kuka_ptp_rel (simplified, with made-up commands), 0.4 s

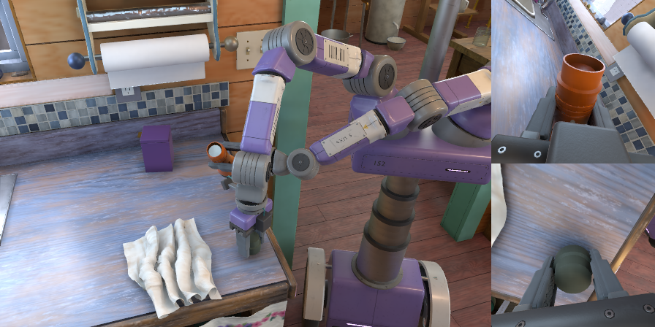R joints 40 44 15 83 -37 49 -65, 465 -437 934, 0 1 -100, -85 52 1, 45. L joints -49 96 15 45 -86 -36 85, 299 -551 1062, -16 -98 -11, -76 6 65, 43. Torso joints 312. Camera 1142 -346 1676, -79 -12 -59, -16 99 0

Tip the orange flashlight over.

R: PTP_REL {A1 0.01, A2 1.35, A3 -0.43, A4 -0.45, A5 -0.39, A6 -0.96, A7 0.17}
R: GRIP(34.6)
L: PTP_REL {A1 -0.20, A2 0.39, A3 -0.11, A4 -0.78, A5 -0.43, A6 -0.50, A7 4.42}
L: GRIP(33.1)
